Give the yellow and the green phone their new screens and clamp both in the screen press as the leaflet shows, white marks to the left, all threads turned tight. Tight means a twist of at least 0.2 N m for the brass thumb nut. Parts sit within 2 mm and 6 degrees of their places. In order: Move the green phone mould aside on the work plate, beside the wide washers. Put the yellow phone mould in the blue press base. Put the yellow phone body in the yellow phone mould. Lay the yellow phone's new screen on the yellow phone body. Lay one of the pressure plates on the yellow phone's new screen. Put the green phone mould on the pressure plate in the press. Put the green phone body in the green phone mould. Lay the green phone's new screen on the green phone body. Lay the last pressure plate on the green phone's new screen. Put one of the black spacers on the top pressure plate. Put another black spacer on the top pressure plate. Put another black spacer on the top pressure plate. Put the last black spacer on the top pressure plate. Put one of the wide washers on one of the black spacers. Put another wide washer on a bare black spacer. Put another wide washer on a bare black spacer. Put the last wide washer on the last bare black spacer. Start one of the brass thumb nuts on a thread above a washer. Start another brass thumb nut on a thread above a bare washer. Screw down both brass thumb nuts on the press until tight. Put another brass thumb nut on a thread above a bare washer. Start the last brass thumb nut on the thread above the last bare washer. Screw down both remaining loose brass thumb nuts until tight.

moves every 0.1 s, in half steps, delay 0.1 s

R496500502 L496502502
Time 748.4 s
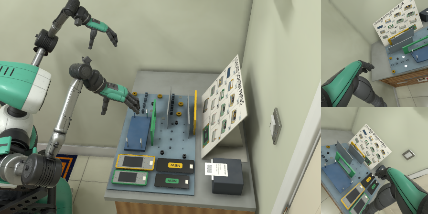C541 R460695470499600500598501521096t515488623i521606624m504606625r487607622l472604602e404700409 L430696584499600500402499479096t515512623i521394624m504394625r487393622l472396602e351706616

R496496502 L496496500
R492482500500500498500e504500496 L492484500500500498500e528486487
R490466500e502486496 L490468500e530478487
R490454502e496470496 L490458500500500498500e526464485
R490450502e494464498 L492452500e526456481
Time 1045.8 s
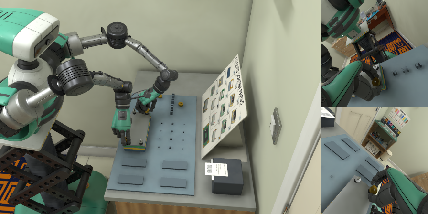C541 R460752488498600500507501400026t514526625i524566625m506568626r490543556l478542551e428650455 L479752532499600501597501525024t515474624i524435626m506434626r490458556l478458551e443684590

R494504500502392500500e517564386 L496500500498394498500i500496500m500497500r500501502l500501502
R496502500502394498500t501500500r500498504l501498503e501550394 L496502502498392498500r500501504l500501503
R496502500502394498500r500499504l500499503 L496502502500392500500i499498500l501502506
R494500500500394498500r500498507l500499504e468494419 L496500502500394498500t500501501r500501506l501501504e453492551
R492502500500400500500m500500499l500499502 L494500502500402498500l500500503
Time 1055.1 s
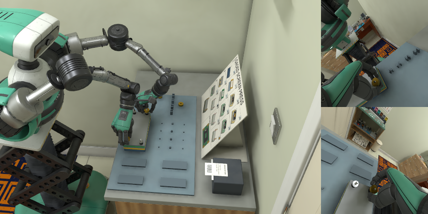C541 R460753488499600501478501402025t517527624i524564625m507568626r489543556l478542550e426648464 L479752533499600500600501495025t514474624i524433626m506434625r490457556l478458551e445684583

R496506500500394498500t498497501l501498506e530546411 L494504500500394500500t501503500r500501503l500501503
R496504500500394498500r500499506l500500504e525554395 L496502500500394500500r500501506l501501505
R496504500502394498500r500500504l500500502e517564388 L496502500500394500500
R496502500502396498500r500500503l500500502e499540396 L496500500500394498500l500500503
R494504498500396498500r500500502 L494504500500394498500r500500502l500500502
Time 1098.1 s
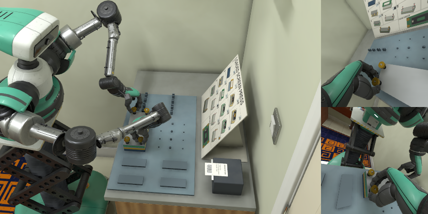C541 R474752486499600499428500569018t516530624i524560625m506565626r490540564l479539557e432688422 L464751534498600500419498441018t515469624i525437626m506436625r490460562l479461556e437660591

R498500500502612498500m500492497r500500497 L496500498498610500500i498507498r500500497l500500498e429578622
R498500498502610498500l500500498 L496500500498608500500e417572606
R500500498500606498500r500500497l500500498 L498502500498606498500r500499497l500499498
R500500496500592498500e477448481 L496500498498592498500
R500500496500576498500t499509498i499495499r500501497l500501498 L496500498496576500500
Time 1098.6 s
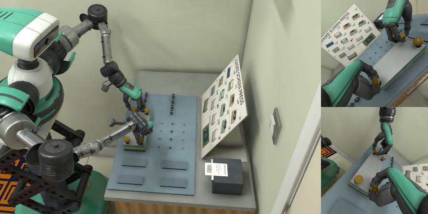C541 R474752487498600499518501598017t516530624i524560625m507565626r490540560l479539554e419682402 L464751534498600501406498535018t515470624i524437626m506436625r490459558l479460553e417677620

R500500496500568498500e500438516 L496500498498566500500t502489497m500505499r500499498l500499499
R498500496500566498500e505448522 L496500498498564500500e500498502
R498500494498562498500r500501498l500501499e506472518 L496500498498562500500
R498502494498560500500 L496500500498560500500r500498499l500499499e514502490
R498502494498562500500 L496502498500560500500e522514489
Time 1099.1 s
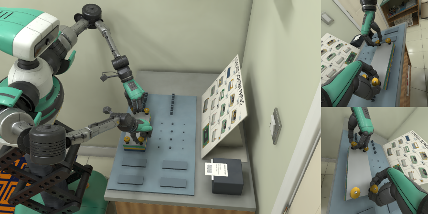C541 R474752488497600500570502571018t516531624i524561625m507566626r490541557l478541552e416666403 L464751534498600500442499582018t515470624i524438626m506437625r490458556l478459552e409678625

R498502494498570498500t498507497r499501499l500501499 L496502498500568500500e532526485
R500500494498580498500 L496500498500578500500e543528477
R500502494498588498500 L494500498500588500500
R498502494496598498500 L494500498498598502500
R498502494496608500500e554516579 L496500498498608502500
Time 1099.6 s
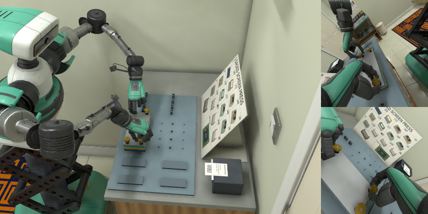C541 R474752488498600502600502509018t516531624i525561626m507565626r490542556l478542551e421667408 L464751534499600501508499600018t516470624i524437626m506437625r490457556l478458551e414684623

R498502494496612500500e554514591 L496500498498612500500e588508426
R496502494496612500500 L494500498500612500500
R494500494496612500500e540530589 L494500498500610500500
R494500494496612502500 L494500498500610500500e572502408
R494500494496612502500 L496500498502612500500t499489497m501502499e563490404
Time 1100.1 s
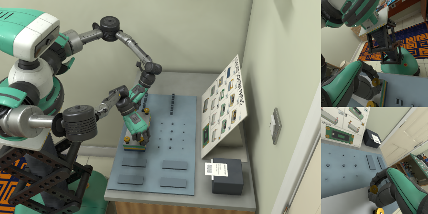C541 R476752487499600502552502415018t516529624i524560625m507564626r490542556l478542551e434672433 L464751534498600499593502537018t517471624i524438626m506438625r490457556l478458551e435685603

R492500496496598500500 L496500498502598500500
R490500496498558500500 L494498498502558500500
Lt498488497
hold
hold
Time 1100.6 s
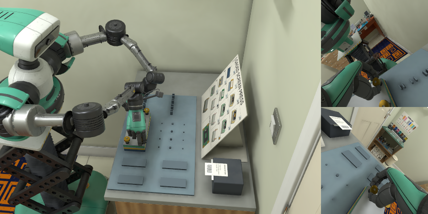C541 R476752487499600502509502400018t516529624i524559625m507563626r490542556l478542551e436677439 L464751534497600499600503491018t517471624i524437626m507437625r490457556l478458551e441684594

R492500498t499507499i499498499m500496498 Lt498492498i499504498m500502499
R492500498500492502500t500502500i500499500m500499500 L494500500502492496500t500498500i500501500m500501500
R492500498500454502500t500499500i500501500m500501500 L494500500502454496500t500501500i500499500m500499500e494502512
R492500498500414500500t500499500i500501500m500502500e489474464 L494500500502414498500t500501500i500498500m500498500
R492500498500394498500t499498500i500502500m500502500e483470448 L496500502502394500500t500501500i500498500m500497500
R492500500500388500500t499498500i500502500m500503500e476474437 L496500504502388500500t501501499i500497500m500497500
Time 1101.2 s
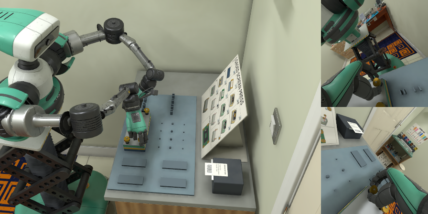C541 R475752487498600502548502412023t517526624i524562625m507565626r490542556l478542551e434671432 L464751533498600500595502532023t516475625i524436626m507436625r490457556l478458551e435684603

R494500500500386500500t499497500i500503500m500504500e470486425 L496502504500386498500t501502499i500494500m500495500r500501502l500501501
R496498500500386500500m500503500 L496502502500388498500t500502499i500495500r500504504l501503503
R494500498500388498500t500500499e458496417 L496502502500388498500t499502500i500497500r500501505l500501504e439498554
R494500498502390498500t500502500 L496500502502390498500t499500500r500501503l501501503
R494500498502398500500t500502500e458500435 L496500502500398498500t499499500r500499505l501501505
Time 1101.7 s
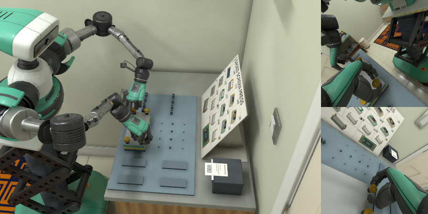C541 R475752487497600500599503485029t516524624i524565625m507569626r490542556l478542551e426668415 L464751533498600500532500595031t516477624i524430626m507431625r490460559l478460553e421683618

R496500498502406500500t500501500 L496502502500408498500
R496500498502416500500 L498500500500418498500l500500504
R496502498502430498500i500498499e490482496 L498500500500430498500i500501499r500500502l500500502
R496502498502438498500 L496500500500438498500
R498500498502440498500i499497499e504518500 L496502500500442498500r500501501e510512494
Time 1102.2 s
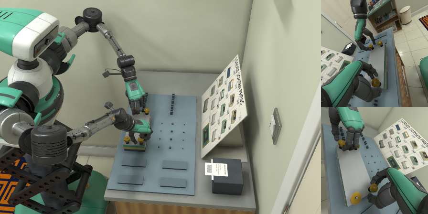C541 R474752487497600500580502561028t516525624i525567626m507569626r490542556l478542551e417665404 L464751534498600501454499589031t515476624i524430626m507431625r490459564l479461559e409683626

R498500498502440500500 L496502498500440500500r500501501
R498502498502438500500 L496502498500436500500
R496502498502434500500 L498500498500436498500
R496502498502428500500i500497499 L498500498500430498500
R496500498500414500500 L498500498502416500500e577492452
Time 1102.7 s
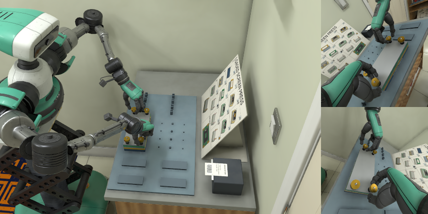C541 R474752487498600500529501596027t516525624i524566625m507569626r490542556l478542551e418678401 L464751534498600499411499545030t515476624i524431625m507431625r490460566l479461560e412685624

R496500498500400500500 L498502498502402502500
R498502500502392502500e558548576 L500502500502392500500
R498502500502390502500 L498504500502390500500e597504405
R498500500502388500500 L498502500504390500500
R496500500500388500500e553518617 L496500498504390502500e575500402
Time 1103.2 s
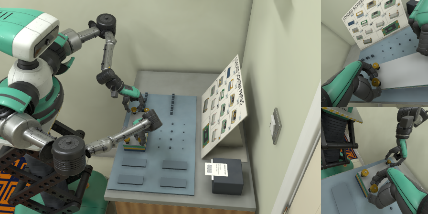C541 R475752486499600500449500586027t516525624i524565625m507569626r490542556l478542551e427686412 L464751534499600498407498464030t515476624i524431625m507431625r490460566l479461560e430685610

R496502500498388500500i499498500 L494502498504388504500e561470400
R496500500498396500500i500500501 L496500500504396502500e544450413
R496500500498426500500i500501501 L498498500502426502500e524458439
R494500500498456500500i500502501 L496498500502454502500e513474462
R494500498496468500500i500505500m500501500r500498503l500500503 L494500500502468502500e509484472
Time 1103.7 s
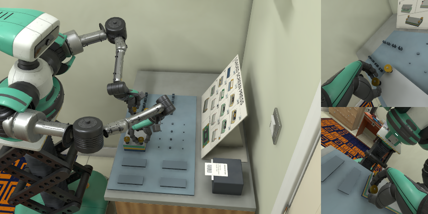C541 R475752487499600502401499513026t516526624i524564625m507569626r490542556l478542551e436687434 L464751534499600500470499405030t515476624i524431625m507431625r490460566l479461560e443678589

R496500500498472500500t499499501r500498506l501498505 L496500500500472500500e507486476
R496502500498472498500r500499505l501497506 L498502498500474502500e507480472
R496502498498472498500m499500499r500500503l500499503e503508530 L496502494500474502500e500420440
R496500498500472498500i500501500r500501504l500500502 L496500498500474502500e486374408
R494500498500476500500l500500502 L500496504500474498500e478392411
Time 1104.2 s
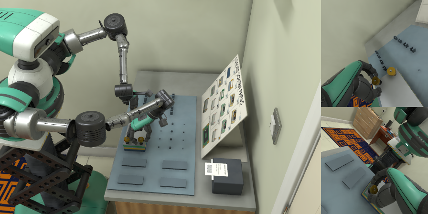C541 R475752487499600500401499485030t515524625i524569625m507570626r490541561l478540556e437687439 L464752533497600500497500400030t515476624i524431625m507431625r490460566l479461560e443667581

Rr500500502 L500494502e487450446
Rr500500502 L498498502e499492478
Rl501500501 L498500504500500502500e506508492
Rr500499501 L498502502e508512494
Le510516494
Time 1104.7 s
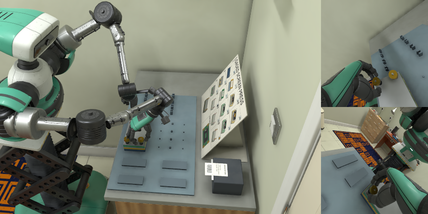C541 R475752486499600500403499475031t515524625i524569625m506570625r490541565l478540559e437686441 L464751534498600500509500400030t515476624i524431625m507431625r490460566l479461560e439651570

Rl500499501
hold
Rt500503499i500499500m500499500 Lm500502500
Rt500507499i500496500m500496500 Lt500496500i500503500m500505500
hold
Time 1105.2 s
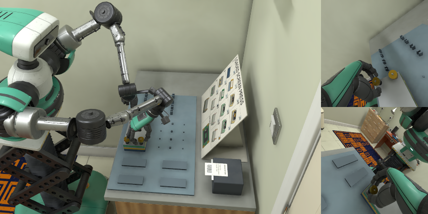C541 R475752486499600500403499475029t515526624i524569625m506569625r490540566l478539560e437686441 L464751534498600500509500400030t515476624i524431625m507432625r490460566l479461560e439651570

Rt500499500i500495500m500496500 Li500503500m500505500
R494500500500502500500i500495500m500496500 L496500500500502500500t500497501i500504501m499500500
R494500500500536500500i500495500m500496500 L498500500500536500500t500497501
R494502498500578498500i500495500m500496500e495516472 L498502500500580500500t500496500i499500500e497506524
R496502496500604498500t500502500i499499500m501500500 L496502498498604500500t500499500i499501500m500501500e502532564
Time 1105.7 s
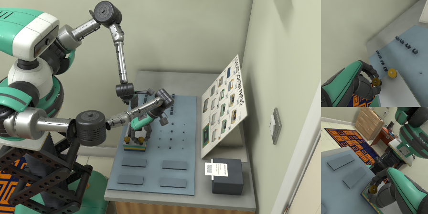C541 R475752487499600500400499493023t515526624i524562626m506564625r490540566l478539560e437687440 L464751534498600500490500400021t515471625i524435626m506434625r490460566l479461560e439651571

R496502498500610500500t500506499i499498499m500498499r500500499l501501499 L494502498498610500500t500495498i499504499m500503499r500500499e501558598
R498502500500612500500t501510498i499497499m500496498r500500497l501500497 L496502500498610498500t500491497i499508498m500506498r500500497l500499498e491572612
R498502500500612500500t501510497i499496498m500494497 L498502500498610498500t500489497i499509498m500507498l501500497e473570617
R498500498500612498500t501510498i499495499m500493498r500500497l501500497 L496502498498610498500r500500497l501500497e453576623
R496500498500612498500t500509498i499494498r500500497l501501497 L496502498498610498500m500505498r500500497l501499497e433580624
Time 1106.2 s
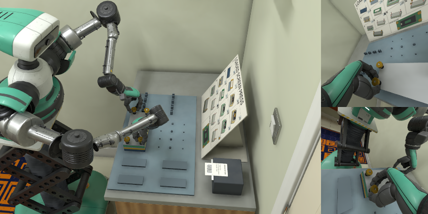C541 R474752487499600499440500580018t516530624i524561625m507565625r490540563l479539557e430687418 L464751534497600500411498455018t515469624i523436626m506435625r490460563l479461557e435662596

R498498498500610498500 L496500500498610500500t502490497l501500497e417574610
R498500498502608498500t500508498m499492497r500500497l500500498e461466453 L498502500498606500500r500500497l500500498e416564590
R500500498502596498500r500501497l500500498e473450475 L498500500498594498500t503489497r500500497l500500498
R500500496500578498500 L496500500498578498500
R500500496500566498500r500501498l500501498e498438514 L496502498498566500500
